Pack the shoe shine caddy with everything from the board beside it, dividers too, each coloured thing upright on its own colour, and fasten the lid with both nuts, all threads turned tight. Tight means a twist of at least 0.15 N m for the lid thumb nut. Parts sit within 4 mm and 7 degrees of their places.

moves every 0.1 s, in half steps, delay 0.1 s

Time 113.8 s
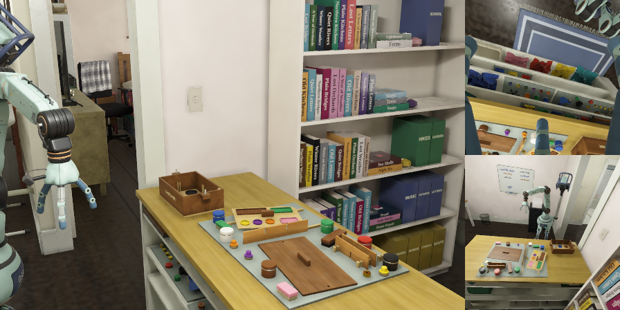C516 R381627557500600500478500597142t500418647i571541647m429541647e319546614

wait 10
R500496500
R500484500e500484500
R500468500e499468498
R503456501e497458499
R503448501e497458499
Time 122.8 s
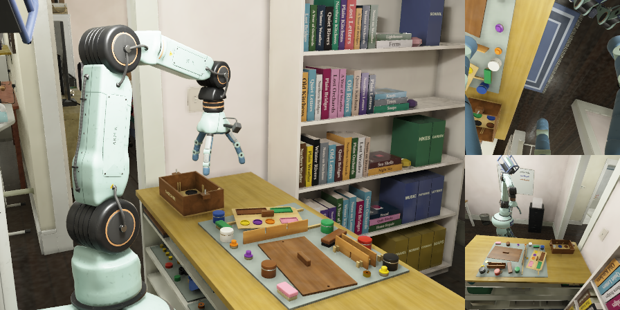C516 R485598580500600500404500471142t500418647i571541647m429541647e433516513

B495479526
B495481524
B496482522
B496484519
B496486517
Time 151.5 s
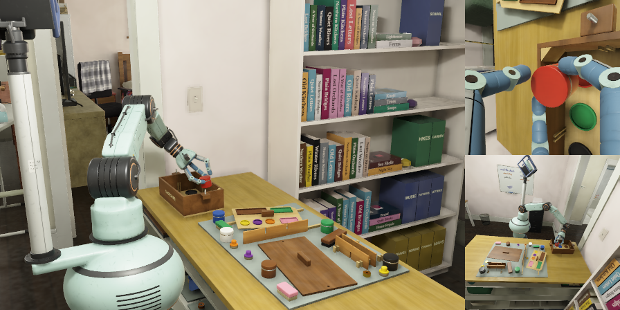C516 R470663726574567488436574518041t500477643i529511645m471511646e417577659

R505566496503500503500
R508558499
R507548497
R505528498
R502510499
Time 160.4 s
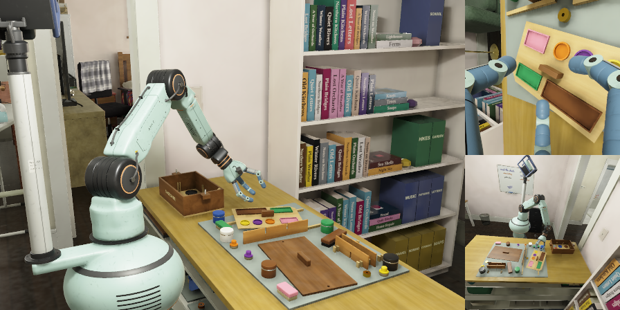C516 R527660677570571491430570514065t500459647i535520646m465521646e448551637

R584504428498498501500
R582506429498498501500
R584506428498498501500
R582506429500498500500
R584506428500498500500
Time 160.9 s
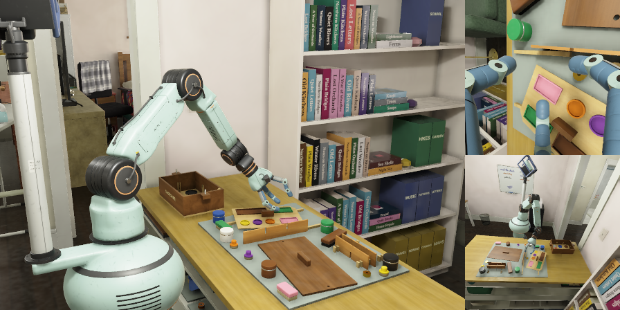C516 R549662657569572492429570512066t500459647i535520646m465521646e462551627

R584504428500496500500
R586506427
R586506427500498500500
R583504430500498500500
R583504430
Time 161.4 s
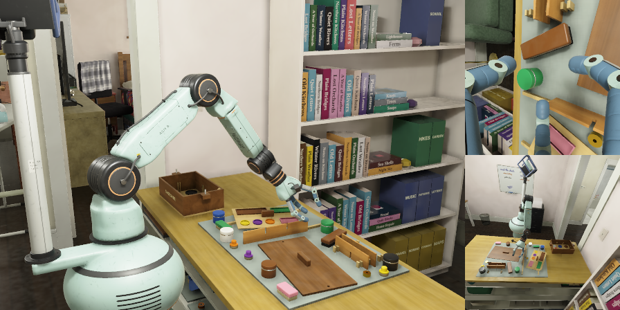C516 R570663639569572493429569510066t500459647i535520646m465521646e476555616

R586504427500498500500
R586506427
R583506430500498500500
R585504430498496501500
R585502430
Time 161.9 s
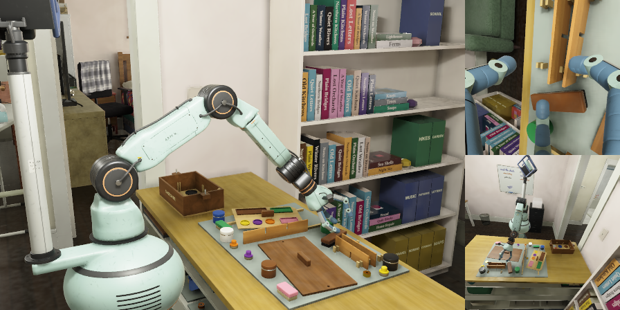C516 R593665619568573494428569508066t500459647i535520646m465521646e489563604

R587504429499498498500
R588504428499498498500
R587504429
R583504430500496500500
R575508436
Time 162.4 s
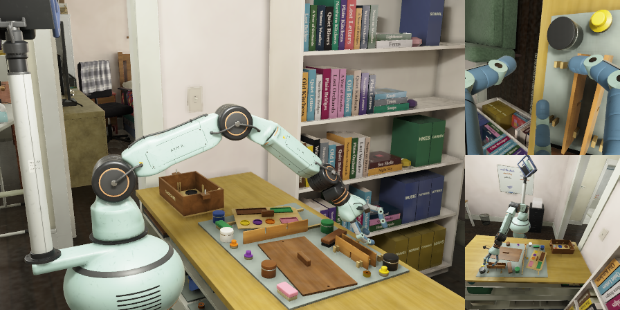C516 R616666600568573495427568507066t500459647i535520646m465521646e500578591

R551522458
R526536480
R510526493
hold
hold
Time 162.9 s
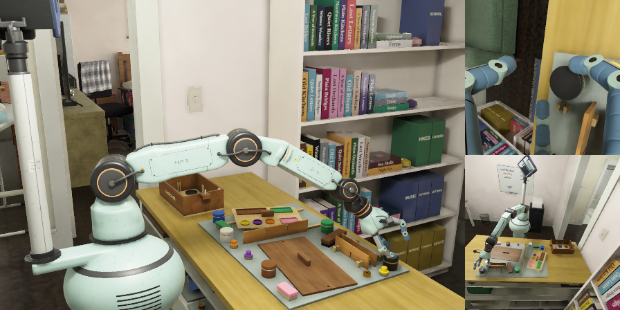C516 R625672592568573496427568506066t500459647i535520646m465521646e504590586

hold
hold
hold
R500516500
R500532500
R501538502
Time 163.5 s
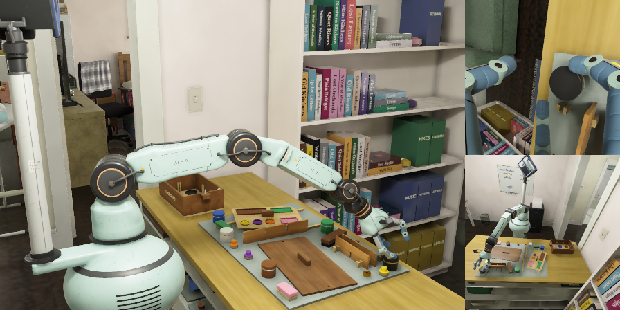C516 R625675592568573496427568506066t500459647i535520646m465521646e504592586

R500534500
R500520500
hold
hold
Rt500506500i495497500m505497500
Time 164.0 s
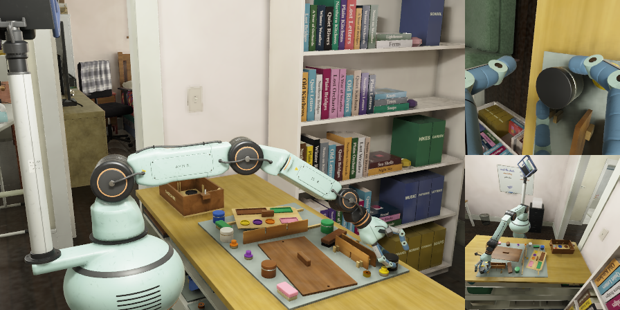C516 R625680592568573496427568506066t500459647i535520646m465521646e505596586

Rt500512500i490494500m510494500
Rt500512500i490494500m510494500
Rt500501500i498499500m502498500
Rt500501498i494497497m506497497
Rt500505497i487494495m512494495
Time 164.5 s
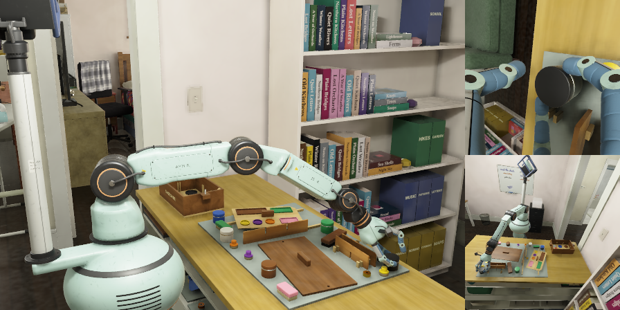C516 R625680592568573496427568506051t500468646i530516647m470516647e505596586

Rt500510496i484492494m516492494
hold
Rt500504499
Rt500501500
hold
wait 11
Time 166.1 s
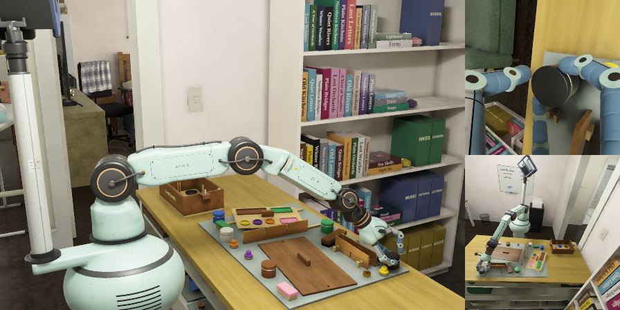C516 R625680592568573496427568506041t500478643i529512645m471512645e505596586

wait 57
R498468501
R494436505498498501500
R478422521498496501500
R463424540499492503500
R445446559500490504500
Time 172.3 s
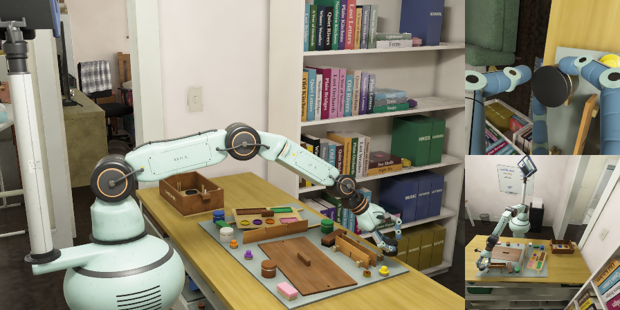C516 R621665596568573498427568503041t500478643i529512645m471512645e501581589

R431470572499488507500
R426486579499486507500
R424492580498484505500
R424494580498484505500
R426494579501486506500
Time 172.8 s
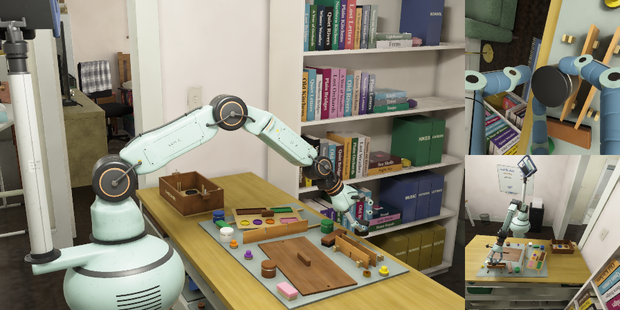C516 R602660617565576505424565492041t500478643i529511645m471512645e491563599

R426496579501486506500
R424496580500484504500
R422494581500484504500
R423494578500486504500
R423496578500486504500
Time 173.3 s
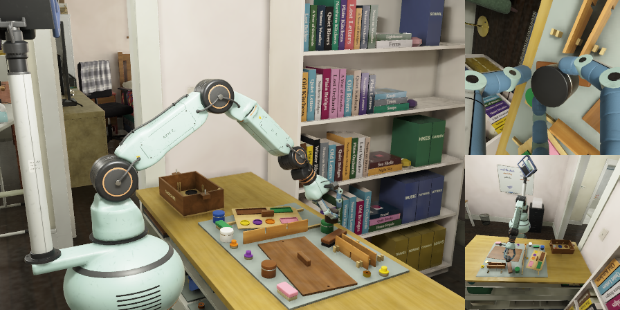C516 R581659639560579514424562481041t500478643i529511645m471512645e481554608

R422496581500484504500
R422496581502484504500
R422496581501484502500
R420496581501484502500
R421496579501484502500
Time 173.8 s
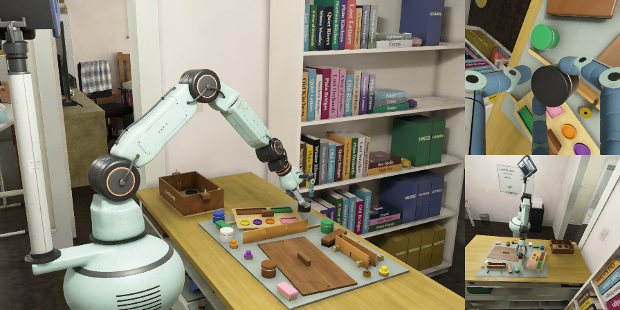C516 R559657663555580523426560469041t500478643i529511645m471512645e470548616

R423496578501484502500
R421496579501484502500
R423496578501484502500
R423498578501484502500
R421498579503484501500
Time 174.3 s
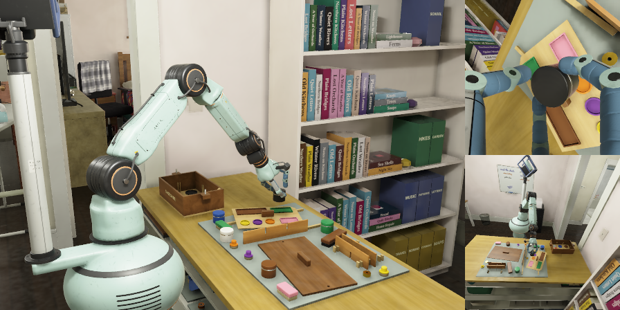C516 R540656683551580531430559460041t500478643i529511645m471512645e459546624

R422496576503484501500
R422496576502484499500
R425496577502486499500
R423496578504486498500
R424496580504484498500
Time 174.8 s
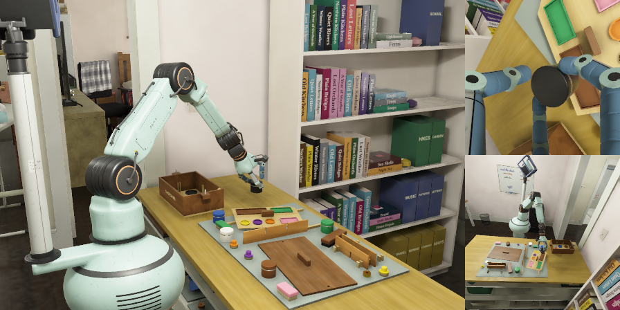C516 R519655705547579539437561452041t500478643i529511645m471512645e449546632

R425494577502484499500
R423494578503484501500
R425496577504484498500
R426496579504484498500
R426494579504484498500
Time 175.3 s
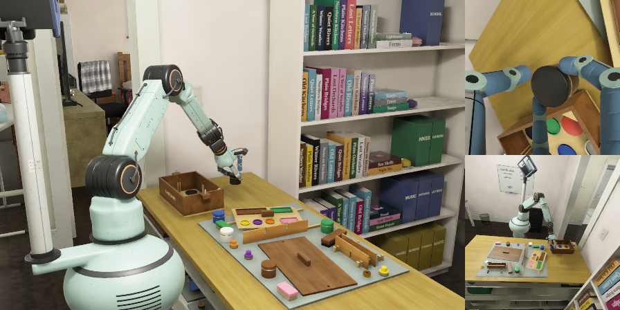C516 R499653726541578547445563445041t500478643i529511645m471512645e440549639

R424494580504484498500
R425494577505486498500
R426494579505484496500
R426496579505484496500
R424494580505484498500
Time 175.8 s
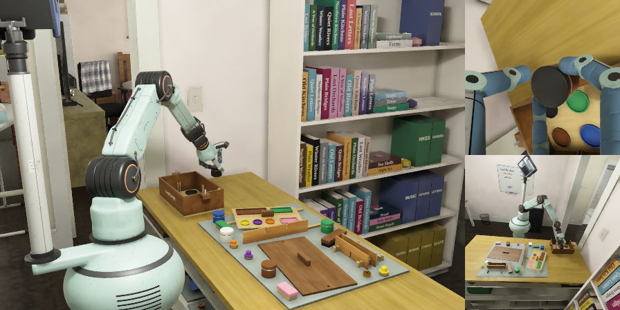C516 R478652748536575555456566440041t500478643i529511645m471512645e431555646

R427494576505486498500
R427494576505486496500
R426494579505486496500
R426494579505486496500
R430494575506486495500
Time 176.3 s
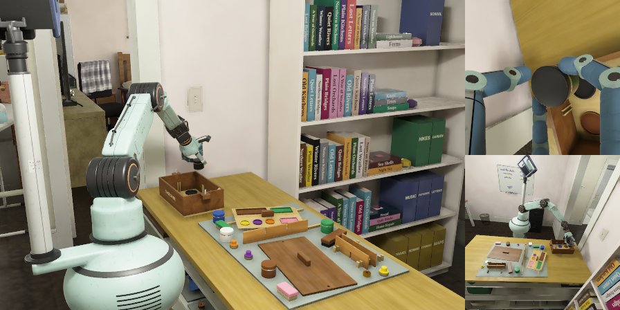C516 R457650770531572562466570437041t500478643i529511645m471512645e423567654

R433496571506486495500
R445496557505488496500
R460496542503492497500
R477498523
R494500507
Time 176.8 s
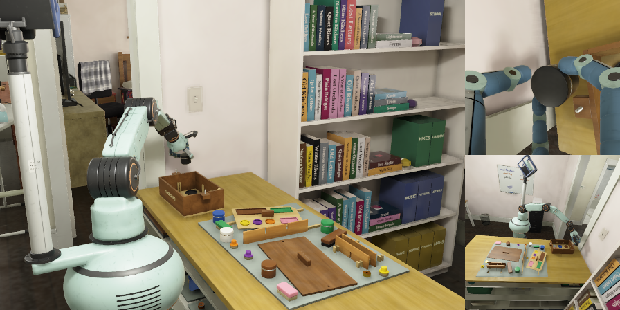C516 R444649784528569567474573436041t500478643i529511645m471512645e418579660

hold
hold
R500500500
hold
B499500500
B497500500
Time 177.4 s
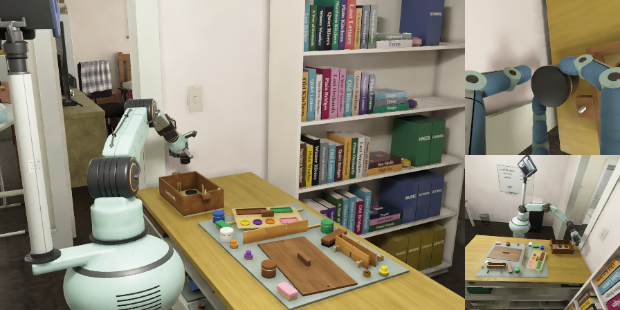C516 R444649784528568567474573437041t500478643i529511645m471512645e418579660

B496500500
B494500500
B493500500
B492500501
B491500501
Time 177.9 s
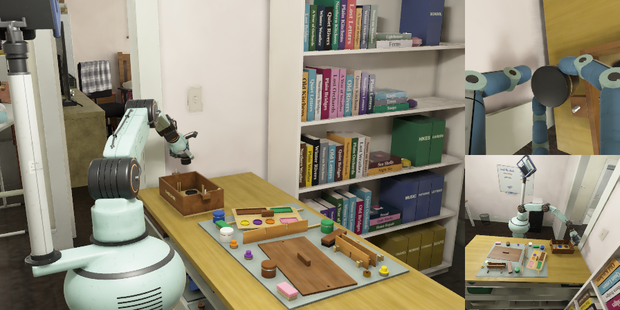C516 R445649781528568567474573437041t500478643i529511645m471512645e420579657

B490500500
B490500500
B490500500
B490500500
B490500500
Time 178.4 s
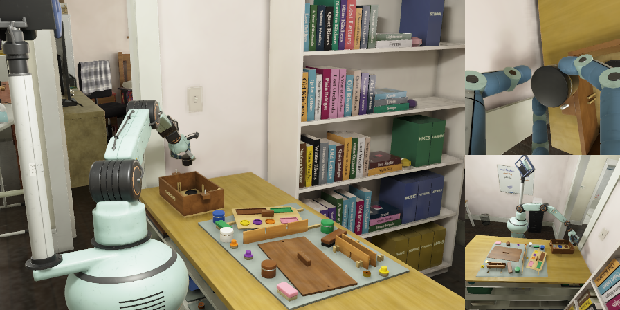C516 R448649775528568567474573437041t500478643i529511645m471512645e422579652

B490500501
B491500501
B492500500
B493500500
B494500500
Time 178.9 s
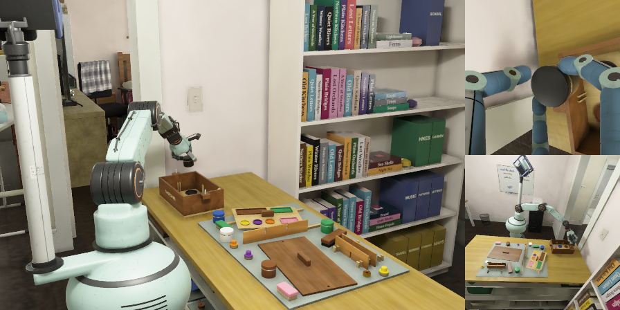C516 R449649772528568567474573437041t500478643i529511645m471512645e424579647

B495500500
hold
B499500500
B499500500
B496500501
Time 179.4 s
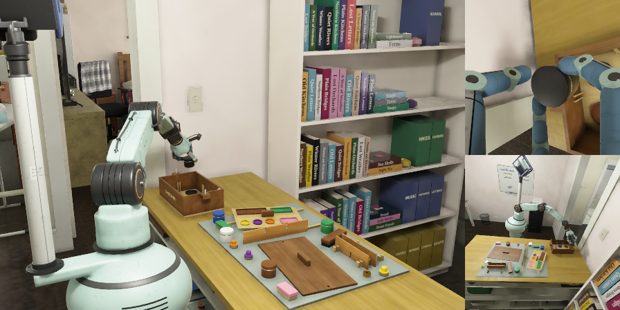C516 R450649771528568567474573437041t500478643i529511645m471512645e424579646

B494500501
B492500500
B492500500
B493500500
B496500500
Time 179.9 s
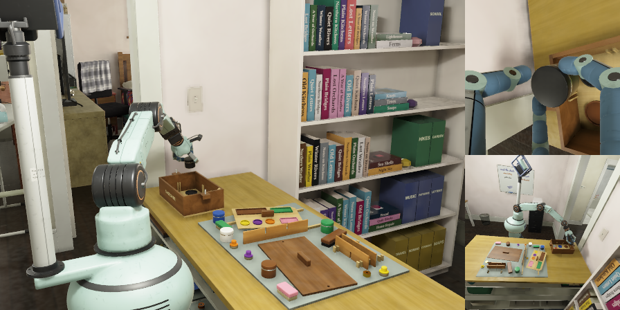C516 R451649767528568568474573437041t500478643i529511645m471512645e426579643

hold
hold
hold
R499526492495500502500
R499552483492500506500
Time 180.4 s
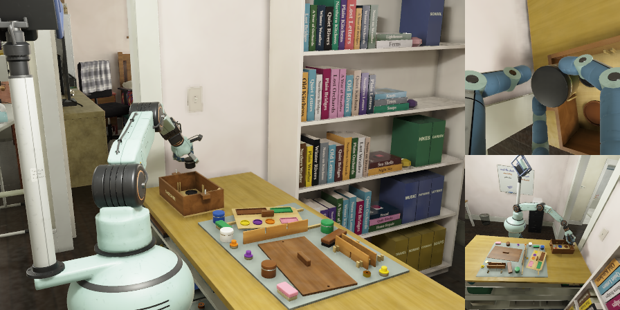C516 R451651766527570566474572435041t500478643i529511645m471512645e426580643

R500566489494500505500
R502568499496500502500
R502570505496500502500
R501568508
R502560510
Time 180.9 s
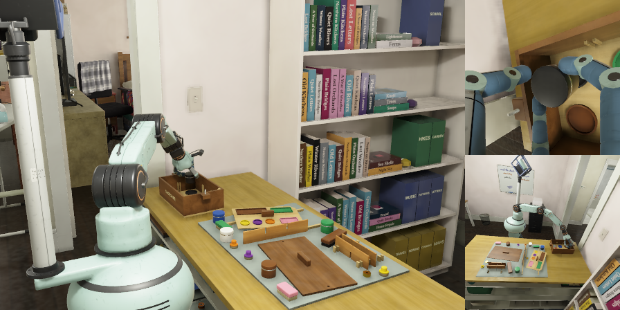C516 R451670766525573563472568432041t500478643i529511645m471512645e427592646

R501552508
R502530505
hold
hold
hold
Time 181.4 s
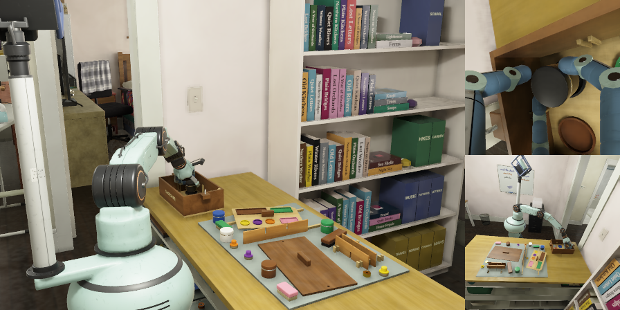C516 R452677767525573563472568432041t500478643i529511645m471512645e428600646

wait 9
R499502498
R499506498
R499508498
R500510500
R500510500
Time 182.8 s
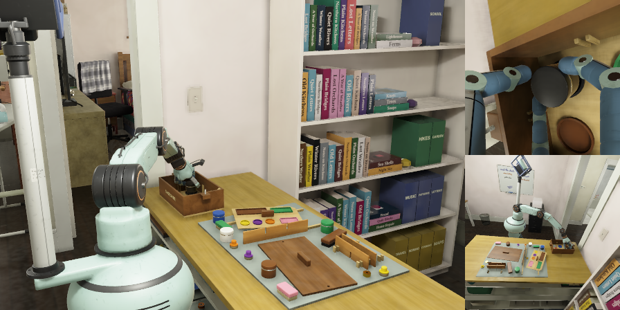C516 R452678767525573563472568432041t500478643i529511645m471512645e428601647

R500510500
R500506500
hold
hold
hold
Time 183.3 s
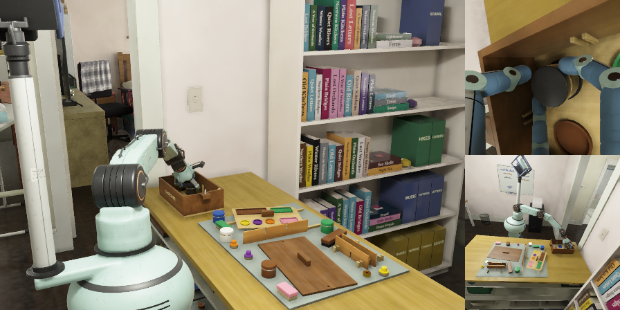C516 R452680767525573563472568432041t500478643i529511645m471512645e428603647

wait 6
Ri486496495m514496495
Rt500497501i489497497m511498497
Rt500490503i497502500m503502500
Rt500485503i504506501m496506501
Rt500486503i505507501m495507501
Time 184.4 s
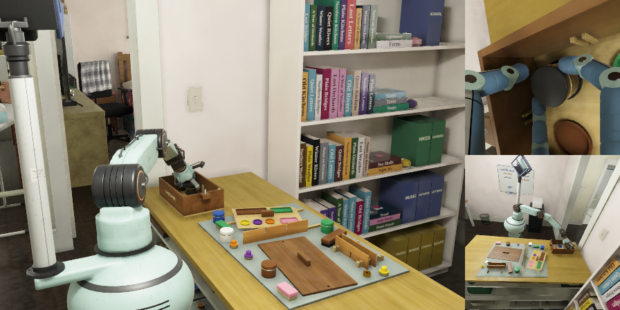C516 R452680767525573563472568433048t500469645i531512646m470513646e428602647

Rt500492501i505508501m495508501
Ri502506501
Ri500503500m499502500
hold
hold
R498468495
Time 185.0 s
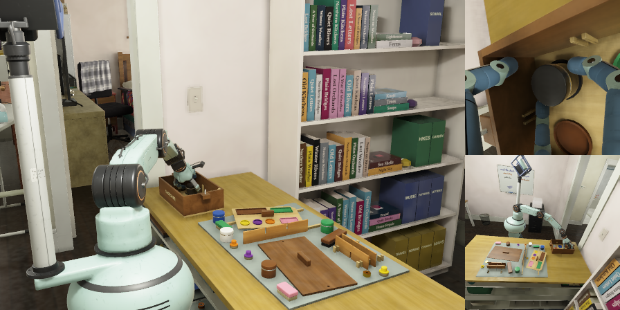C516 R452680767525573563472568432062t500461646i534520646m466520647e428602647

R497436488500502500500
R499414478501504502500
R503414463499506507500
R513416446499510513500t500504499i495497499m505497499
R524428430500516520500t500502500i498499500m502499500
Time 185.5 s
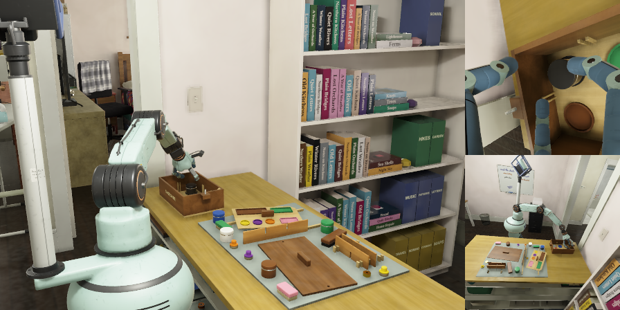C516 R452660759524574563465567435061t500462646i533520646m467519646e427576641

R531452416498522525500t500505499i494496499m506497499
R535474410497526528500t500500501i500499500m500500501
R539490406497528528500i501500501
R540502408497528528500t500498501
R539508410497528528500
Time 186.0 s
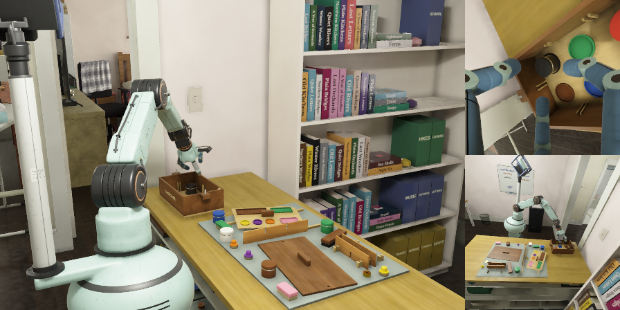C516 R460653737520579558439556444056t500464647i531518646m469518647e433554629

R539510410496528526500
R539510410496528526500
R541510410496528526500
R541508410496530526500
R539510410494530527500
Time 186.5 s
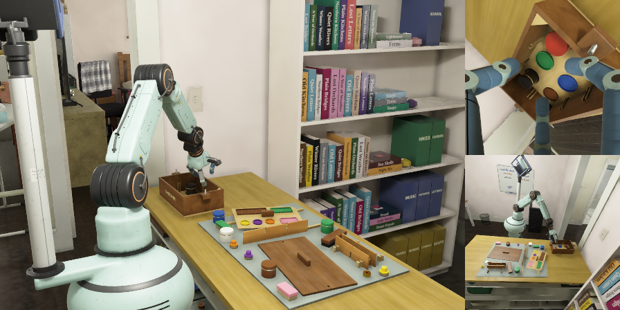C516 R471655712514584552415537463057t500463647i532518647m469518647e439543619

R537510411493530525500
R539510410493530525500
R539510410493532523500
R539508410493532523500
R538510409493530523500
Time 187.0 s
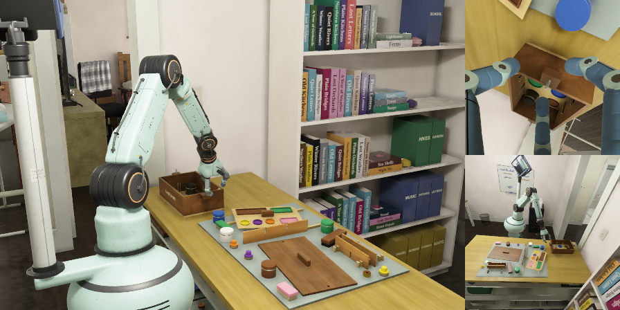C516 R481658688508589545402515489057t500463647i532518647m469518647e445537610

R538510409495530522500
R537512411494530520500
R537510411492532521500
R539510410492532521500
R539510410491532519500
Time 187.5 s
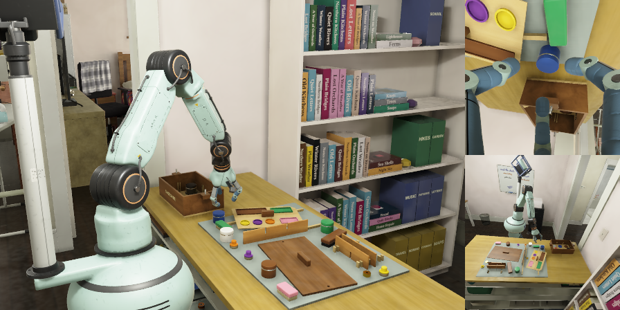C516 R493661661501593538402492521057t500463647i532518647m469518647e453534602

R539510410490532517500
R539510410488532518500
R537510411488532518500
R539510410488534518500
R537508411490532517500
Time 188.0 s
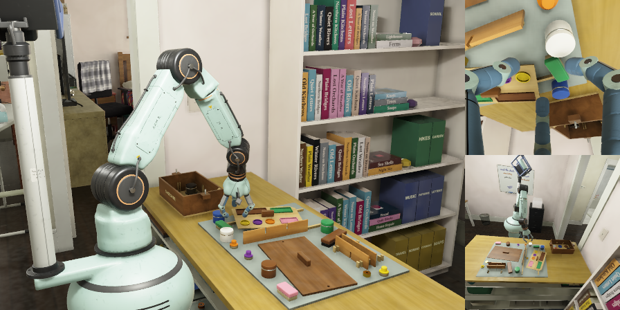C516 R503663636494595530416479550057t500463647i532518647m469518647e462533593

R537508411489532516500
R539510410488534516500
R538510413488532516500
R538510413487532515500
R538510413484532514500
